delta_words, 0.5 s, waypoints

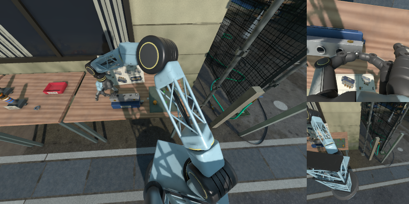R -357 670 536, 0 100 -1, -99 0 -11, 7, tips 0 -17 157, 30 106 170, 0 13 161, -30 107 170. Base. Camera 1626, 0 82 57, 100 0 0

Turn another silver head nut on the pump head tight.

R right 2 down 1 away 1 cw 54 tipright 1 close 7t500503498i500490506m500491494r500488506
